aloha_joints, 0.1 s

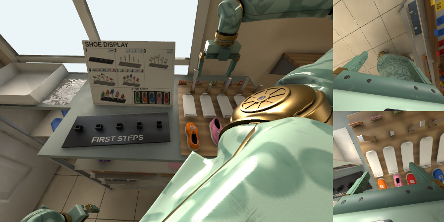R joints 50 122 -46 117 -97 92 26, 293 -533 1010, 0 0 -100, -78 -63 0, 110. L joints 7 -3 -11 106 42 -129 56, 376 166 661, 0 0 -100, 0 -100 0, 110. Torso joints 267. Base. Head -50 49. Camera 146 -60 1298, 42 -50 -76, -76 -65 0
[0.117, -0.059, -0.193, 1.852, 0.739, -2.255, 0.984, 1.00, 0.868, 2.125, -0.808, 2.038, -1.692, 1.614, 0.455, 1.00, 0.267, 0.000, 0.000, 0.000, -0.866, 0.857]

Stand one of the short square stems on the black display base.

[0.117, -0.059, -0.194, 1.852, 0.739, -2.254, 0.985, 1.00, 0.876, 2.119, -0.812, 2.028, -1.700, 1.624, 0.444, 1.00, 0.267, 0.000, 0.000, 0.000, -0.866, 0.858]
